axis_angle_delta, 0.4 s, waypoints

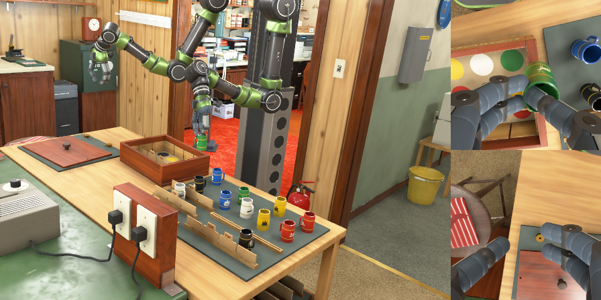R 557 -431 255, 0 0 -100, -44 90 0, 30, tips 0 -24 145, 12 23 146, -12 23 146. L 408 219 174, 0 0 -100, 14 99 0, 0, tips 0 5 144, 12 -6 145, -12 -7 146. Base. Camera 1294 1514 675, -58 -74 -34, -80 59 9

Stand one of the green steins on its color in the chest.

right position: 0.0 0.1 0.0; rotation: -1.00 -0.09 0.01 0.1; thumb: 0.0 0.0 0.0; index: 0.0 0.0 0.0; middle: 0.0 0.0 0.0
left position: 0.0 0.0 0.0; rotation: -0.98 -0.18 -0.10 0.1; thumb: 0.0 -1.1 -0.5; index: 0.0 0.9 -0.4; middle: 0.0 1.1 -0.5
base: 0.8 -4.2 0.0
